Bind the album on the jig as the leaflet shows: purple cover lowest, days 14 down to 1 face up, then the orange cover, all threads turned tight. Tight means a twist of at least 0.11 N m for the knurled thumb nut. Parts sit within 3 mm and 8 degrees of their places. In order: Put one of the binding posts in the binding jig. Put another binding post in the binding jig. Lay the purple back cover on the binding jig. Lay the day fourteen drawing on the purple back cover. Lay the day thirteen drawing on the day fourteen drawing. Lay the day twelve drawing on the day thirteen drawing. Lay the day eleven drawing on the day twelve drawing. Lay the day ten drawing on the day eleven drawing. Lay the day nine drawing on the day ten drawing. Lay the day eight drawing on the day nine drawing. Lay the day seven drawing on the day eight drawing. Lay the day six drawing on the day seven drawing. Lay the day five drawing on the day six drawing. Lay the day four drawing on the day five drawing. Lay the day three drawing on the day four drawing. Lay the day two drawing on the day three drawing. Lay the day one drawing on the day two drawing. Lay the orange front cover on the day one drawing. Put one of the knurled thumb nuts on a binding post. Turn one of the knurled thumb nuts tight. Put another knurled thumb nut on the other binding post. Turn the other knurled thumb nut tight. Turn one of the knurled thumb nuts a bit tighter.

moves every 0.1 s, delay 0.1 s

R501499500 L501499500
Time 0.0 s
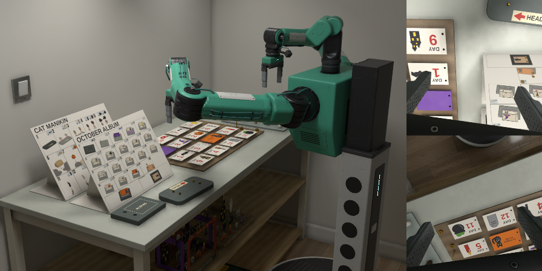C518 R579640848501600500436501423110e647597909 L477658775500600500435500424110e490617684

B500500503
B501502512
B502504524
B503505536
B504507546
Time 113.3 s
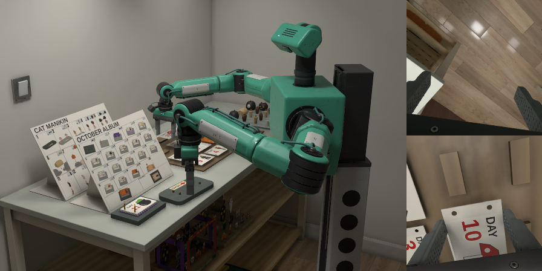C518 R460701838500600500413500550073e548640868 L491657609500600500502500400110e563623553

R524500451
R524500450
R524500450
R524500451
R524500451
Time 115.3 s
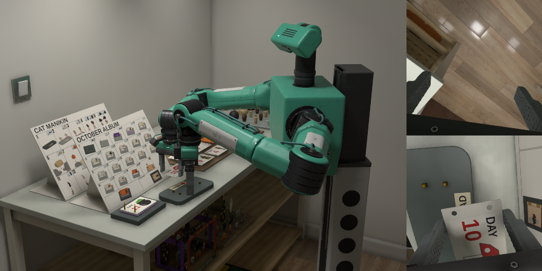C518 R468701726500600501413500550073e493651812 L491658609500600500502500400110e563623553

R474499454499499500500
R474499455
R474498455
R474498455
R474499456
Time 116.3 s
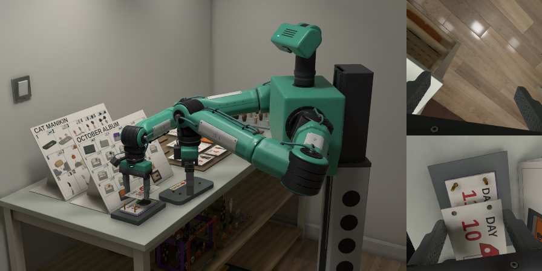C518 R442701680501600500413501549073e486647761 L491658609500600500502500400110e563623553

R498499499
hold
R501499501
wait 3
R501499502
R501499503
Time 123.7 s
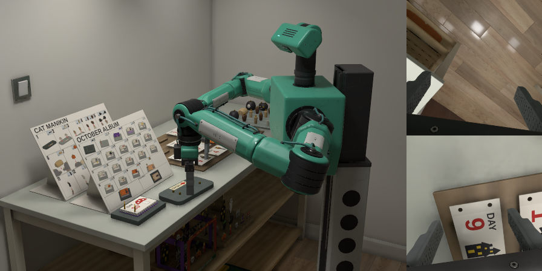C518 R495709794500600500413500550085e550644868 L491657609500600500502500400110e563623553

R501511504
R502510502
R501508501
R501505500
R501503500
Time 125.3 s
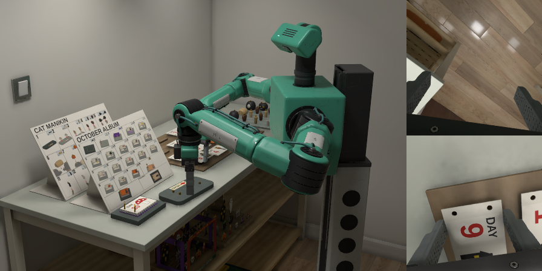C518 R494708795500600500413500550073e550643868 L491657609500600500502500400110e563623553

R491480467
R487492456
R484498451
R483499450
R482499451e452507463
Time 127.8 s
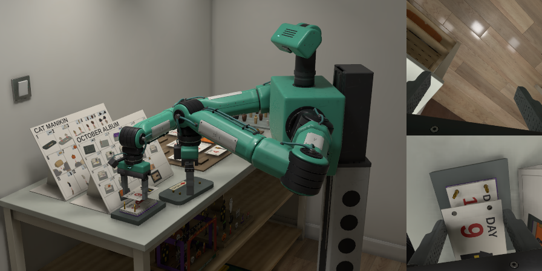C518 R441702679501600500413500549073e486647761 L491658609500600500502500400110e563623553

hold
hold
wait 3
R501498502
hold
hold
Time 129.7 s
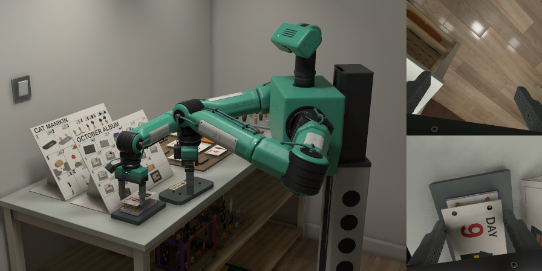C518 R439705677500600500413500549073e486648758 L491658609500600500502500400110e563623553

R501512501
R501509501
R501504501
hold
R501499501
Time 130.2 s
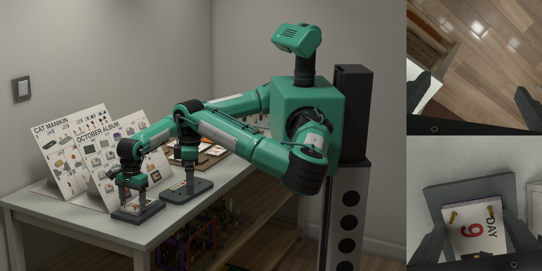C518 R439711677500600500413500549073e487651757 L491658609500600500502500400110e563623553

hold
R501499501500500500510
R501499501500500500509
R501497501
R501488501
R503479503500500501503
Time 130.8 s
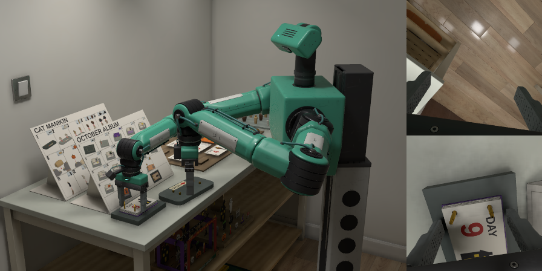C518 R439710677500600500413500549082e487650757 L491658609500600500502500400110e563623553

R509477514
R517480527
R523488539
R527497546
R529501548
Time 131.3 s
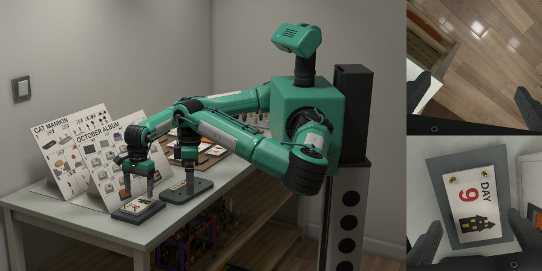C518 R447701690499600500413499549085e485649779 L491658609500600500502500400110e563623553

R530501547
R530501547
R530501548
R530501549
R530501548
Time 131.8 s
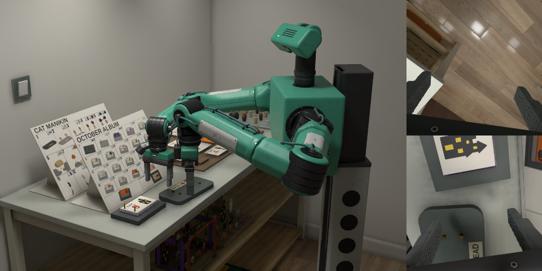C518 R463702715499600500413499549085e491651808 L491658609500600500502500400110e563623553

R530501548
R529501548
R528501549
R526501550
R523501552
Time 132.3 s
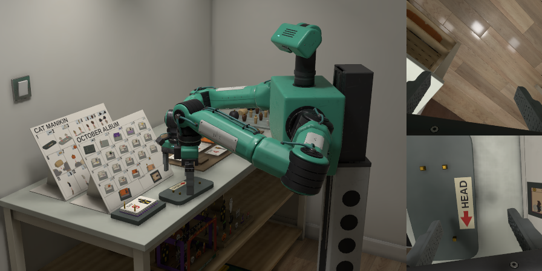C518 R478702742499600500413499549085e505651834 L491658609500600500502500400110e563623553

R519501553
R514501554
R509501555
R504501555
R500501555
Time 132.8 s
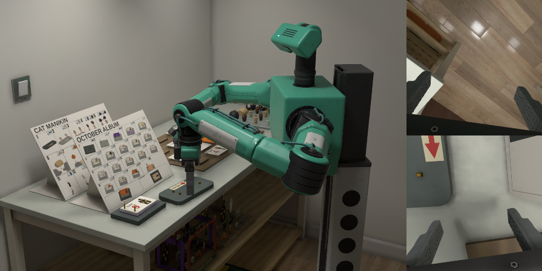C518 R485703771500600500413500549085e528647857 L491658609500600500502500400110e563623553

R495501555501501500500
R491500554
R489500553
R487500553500500500500e527489513
R486500553
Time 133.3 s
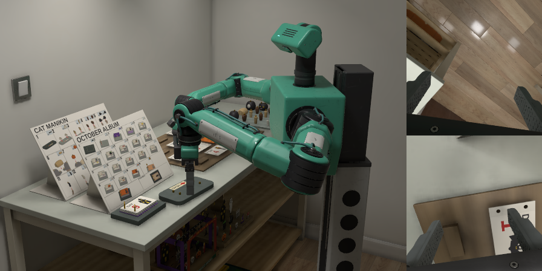C518 R481704801500600500413500550085e548642868 L491658609500600500502500400110e563623553

R486500552
R486500552
R486500552
R487500552
R487500550
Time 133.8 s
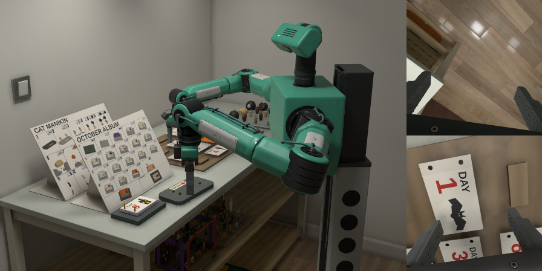C518 R472704830500600500413501550085e556639871 L491658609500600500502500400110e563623553

R489499541
R492499531
R496499520
R498499511
hold
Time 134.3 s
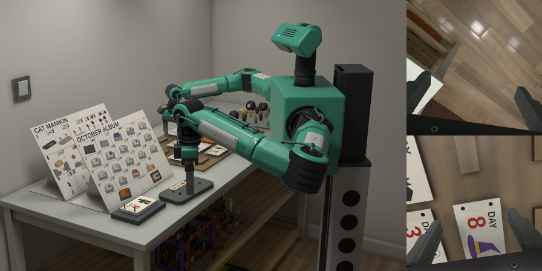C518 R468705847501600500413501550085e557639871 L491657609500600500502500400110e563623553

hold
hold
R501499500
hold
R501499499
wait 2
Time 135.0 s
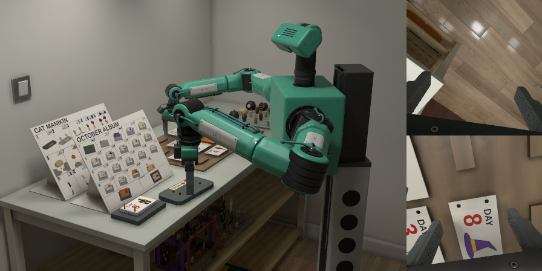C518 R467705849500600500413500550085e557639871 L491657609500600500502500400110e563623553

hold
R502506501
R503513503
R503514504
R503513503
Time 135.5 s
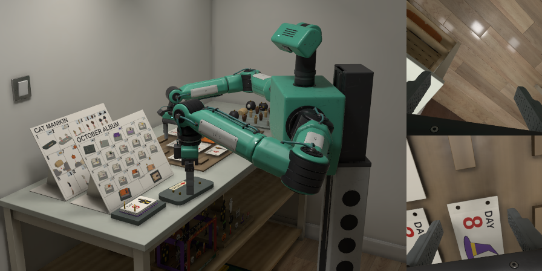C518 R468709850500600500413500550085e558640871 L491657609500600500502500400110e563623553

R502511502
R501510501
R501508500
R501505499
hold
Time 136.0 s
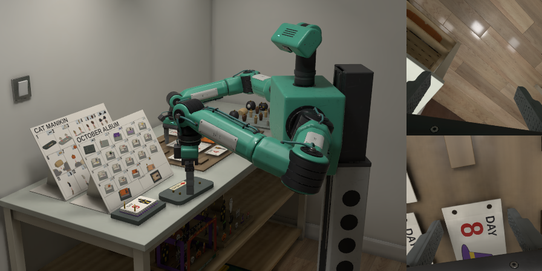C518 R468715850500600500413500550085e557641871 L491657609500600500502500400110e563623553

hold
R501499500500500500485
hold
hold
hold
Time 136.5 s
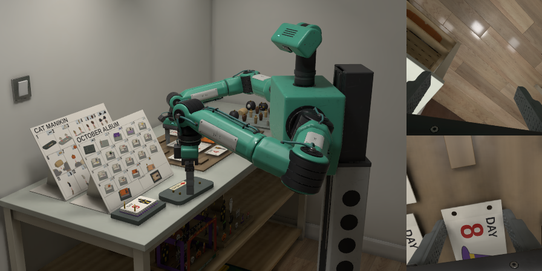C518 R468715850500600500413500550073e557641871 L491657609500600500502500400110e563623553

R501497500
R501488500500500501496
R501478498
R503471490
R506469480
R509479466e497494500
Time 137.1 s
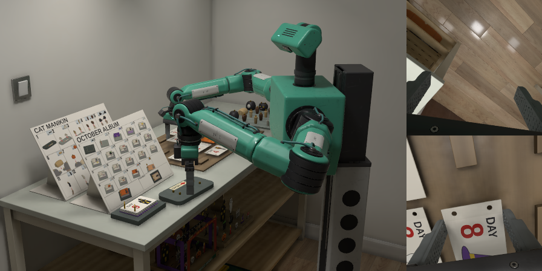C518 R469705847499600500413499550073e559639872 L491657609500600500502500400110e563623553

R512493453500500499500
R513498448
R514499446
R514500447
R514500446
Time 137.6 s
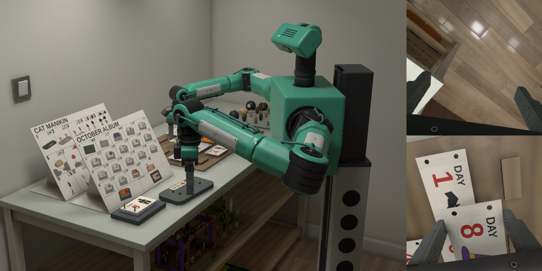C518 R475701821500600501413499550073e553640870 L491657609500600500502500400110e563623553

R514499446
R513499446
R513500447e469505486
R512500447
R509499446
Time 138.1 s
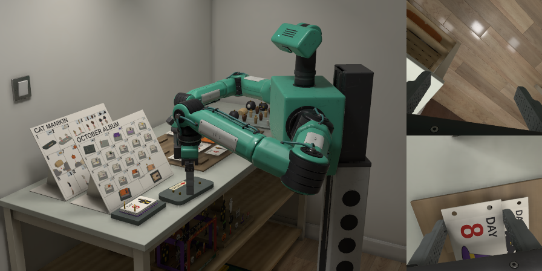C518 R483701791500600501413500550073e538643863 L491657609500600500502500400110e563623553

R506499445
R502499446
R497499446
R493499446
R489499447e458505456
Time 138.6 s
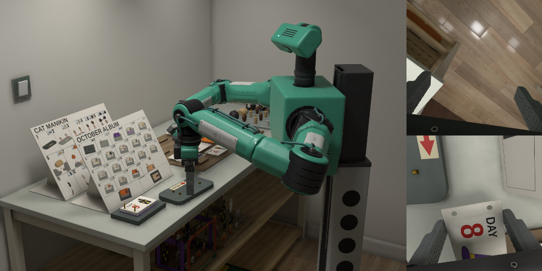C518 R484701764500600501413500550073e519649849 L491658609500600500502500400110e563623553

R484499449
R480499450
R477499451499499500500
R475499453
R473499454
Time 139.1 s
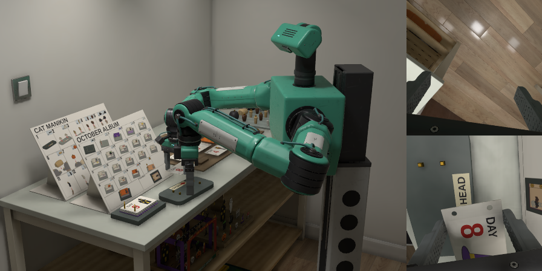C518 R472701732501600500413500549073e496651819 L491658609500600500502500400110e563623553

R472499454
R473499454
R473499455
R472498455
R472498455
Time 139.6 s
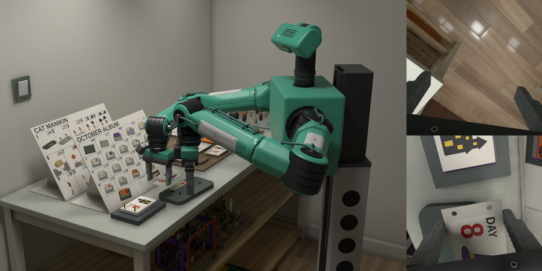C518 R459702708501600501413500549073e488651796 L491658609500600500502500400110e563623553

R472499454
R473499456
R478499464
R483499474
R489499485
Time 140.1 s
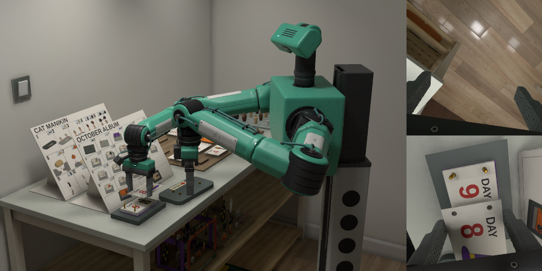C518 R443702682501600501413500549073e485647764 L491658609500600500502500400110e563623553

R494499493
R498499498
hold
hold
hold
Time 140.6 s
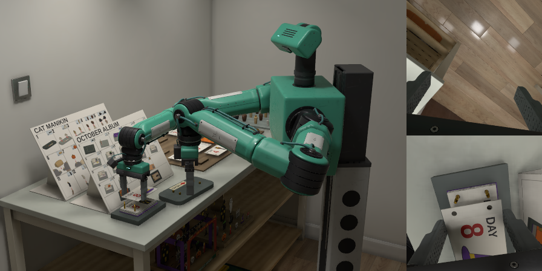C518 R441701679500600500413500549073e486647761 L491658609500600500502500400110e563623553

hold
R501499502
hold
R501499502
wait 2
R498502497
R497504494
R498505495
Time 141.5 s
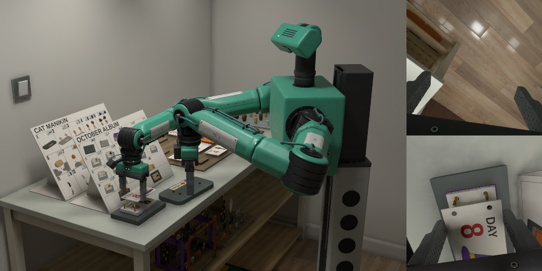C518 R440703677500600500413500549073e486647758 L491658609500600500502500400110e563623553

R500505499
R501505501
R501506501
R501508501
R501511501
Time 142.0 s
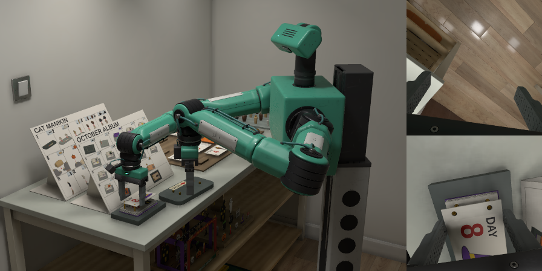C518 R439707677500600500413500549073e487649758 L491658609500600500502500400110e563623553

R501510501
R501508501
R501504501
hold
hold
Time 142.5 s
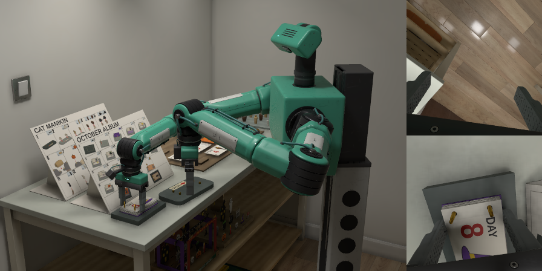C518 R439711677500600500413500549073e487651757 L491658609500600500502500400110e563623553

R501499501500500500510
R501499501500500500509
hold
hold
R501497501
R501488501
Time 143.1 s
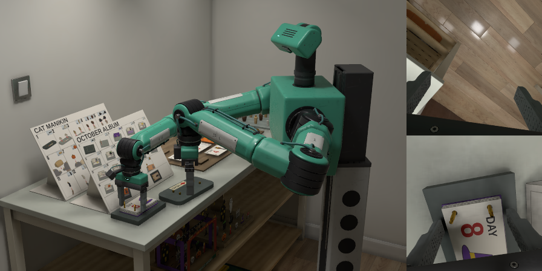C518 R439711677500600500413500549082e487651757 L491658609500600500502500400110e563623553

R503480503500500500503
R509478514
R516481527
R521489539
R525497546
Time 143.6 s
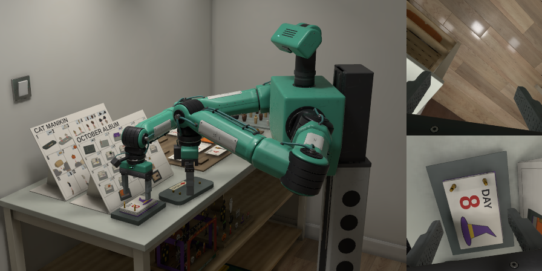C518 R445702687500600500413500549085e485648772 L491658609500600500502500400110e563623553

R527500548
R528500547
R528501547
R528501548
R528501548
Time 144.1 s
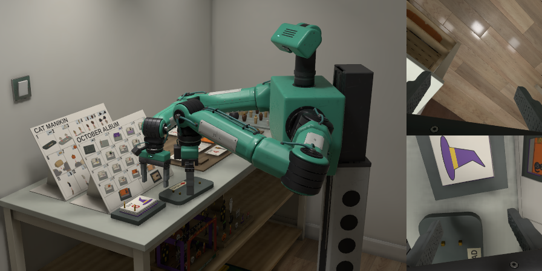C518 R460702713499600500413500549085e489650802 L491658609500600500502500400110e563623553

R528501548
R528501548
R527501547
R527501547
R527501549
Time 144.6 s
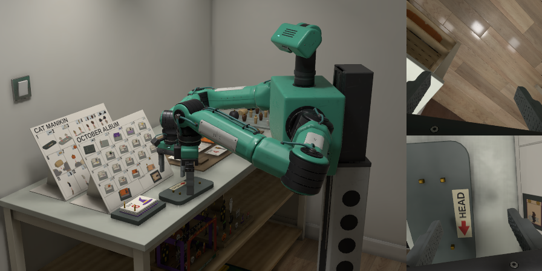C518 R473702736500600500413500549085e498651823 L491658609500600500502500400110e563623553

R524501550
R521500551500501500500
R518500551
R515501552
R510501553
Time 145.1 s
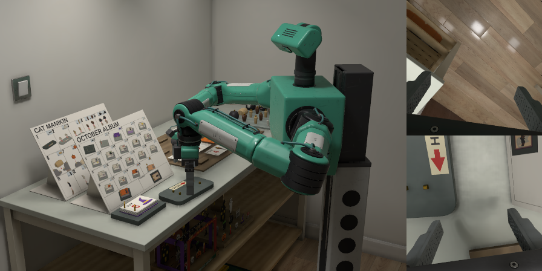C518 R485703766500600500413500550085e522648852 L491658609500600500502500400110e563623553

R506501554
R502500553
R499500553
R495500553
R492500553
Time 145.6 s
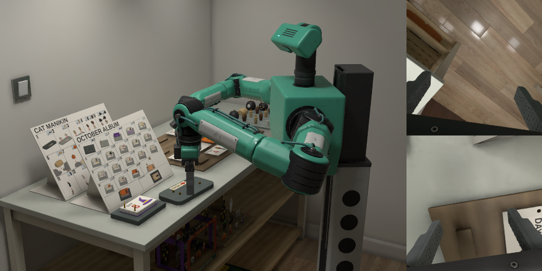C518 R485703796500600499413500550085e545643867 L491657609500600500502500400110e563623553

R490500552
R489500552
R489500552
R489500552e515491505
R489500551
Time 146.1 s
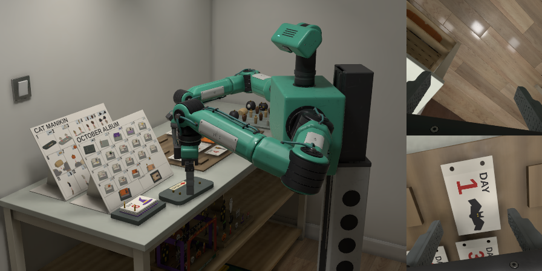C518 R478704825501600499413501550085e558639871 L491657609500600500502500400110e563623553

R489499551
R489500551
R489499552
R489499551
R489500551
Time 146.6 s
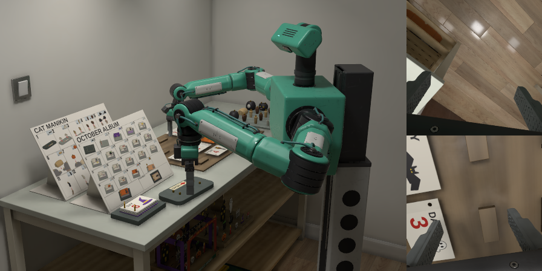C518 R472704851501600499413501550085e562638872 L491657609500600500502500400110e563623553

R489500551
R489500551501500501500
R489500550
R490500548
R492499539
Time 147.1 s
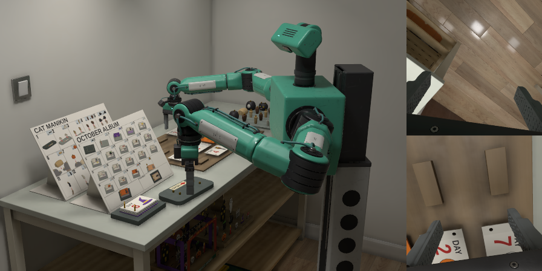C518 R466705879500600499413501550085e559639872 L491657609500600500502500400110e563623553

R494499529
R496499518
R498499510
hold
hold
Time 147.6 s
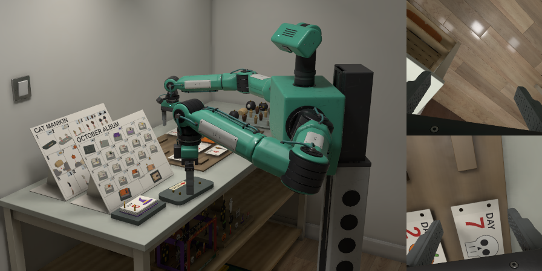C518 R463705892500600500413500550085e553640870 L491657609500600500502500400110e563623553

hold
hold
R501499500
R501500500
R502505503e498499499
R504511506e498500499
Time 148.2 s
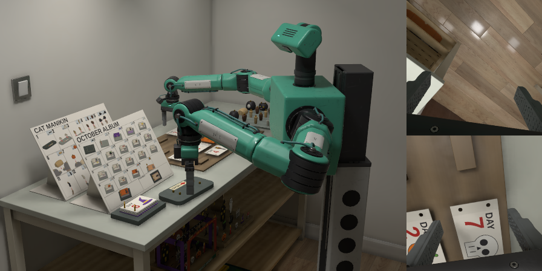C518 R463706892500600500413500550085e553640870 L491657609500600500502500400110e563623553

R504513506e498503499
R503513505e496502499
R502511503e496503499
R501508501
R502507500
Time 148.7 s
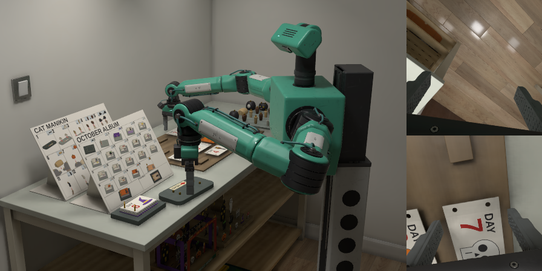C518 R464713895500600500413500550085e552641869 L491657609500600500502500400110e563623553

R501505500
hold
hold
R501498499500500500485
hold
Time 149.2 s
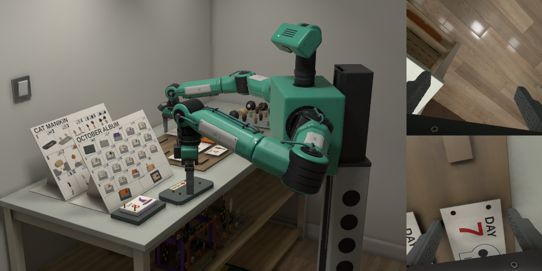C518 R464715895500600500413500550079e552642869 L491657609500600500502500400110e563623553

R501499500
R501499500
R501497500
R501488499500500500496
R502478498
R503471491
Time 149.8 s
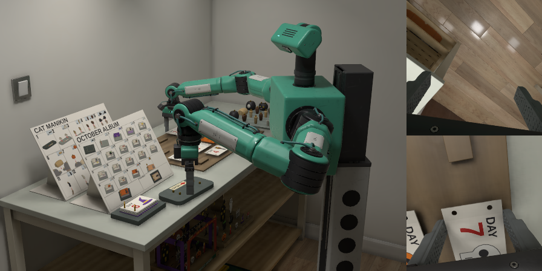C518 R464712895500600500413500550073e553640870 L491657609500600500502500400110e563623553

R505469480
R507478466
R509491454
R510498448
R510500446
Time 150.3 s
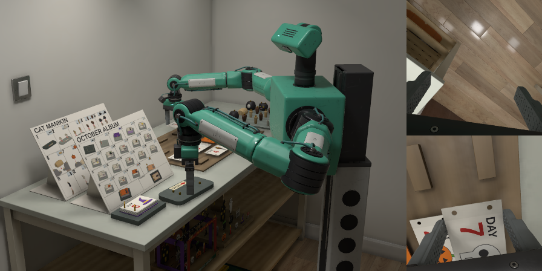C518 R467701881500600501413500550073e559638872 L491657609500600500502500400110e563623553

R510500446
R510500446
R511499446
R511499446
R510500446
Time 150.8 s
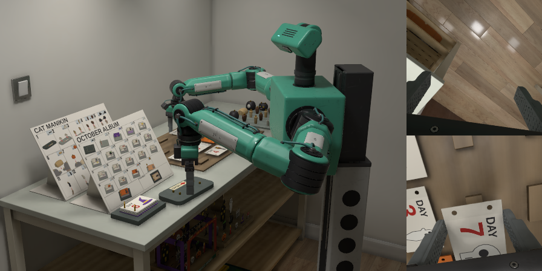C518 R473701849500600501413499550073e562638872 L491657609500600500502500400110e563623553

R510500446e487501497
R510500445
R510499446
R511500446
R511499447
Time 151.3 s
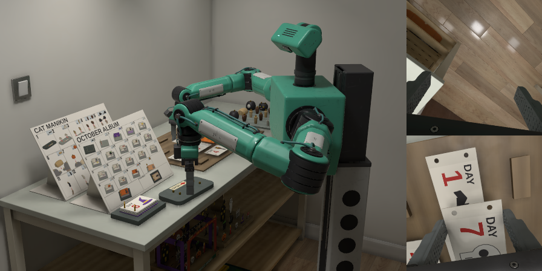C518 R477701822500600500413500550073e556639871 L491658609500600500502500400110e563623553

R510499447
R510499447e468505487
R510500447e465505484
R509499447
R506500446
